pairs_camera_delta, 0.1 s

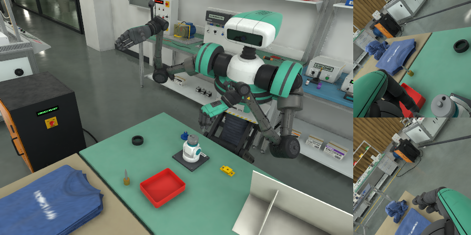R -196 -333 980, -7 69 -72, -99 7 16, 96, tips 15 -12 123, 21 106 124, 4 106 125, -13 107 122, -28 104 102. L 118 38 975, -20 85 49, 96 5 29, 0, tips 15 -35 124, 16 -54 126, 7 -44 67, -10 -41 59, -21 -41 54. Base. Camera 763, 5 -84 -55

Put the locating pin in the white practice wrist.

R: position x=+0 y=+0 z=+0 rotation rx=+0.0 ry=+0.0 rz=-0.1 | L: position x=-37 y=-11 z=+14 rotation rx=+2.1 ry=-3.8 rz=-4.1 grip=+1 thumb thumb_x=+1 thumb_y=-6 thumb_z=-2 index index_x=+1 index_y=+6 index_z=-3 middle middle_x=+0 middle_y=+0 middle_z=+0 ring ring_x=+0 ring_y=+0 ring_z=+0 little little_x=+0 little_y=+0 little_z=+0 | base forward=+0 left=+0 turn_left=+0.0
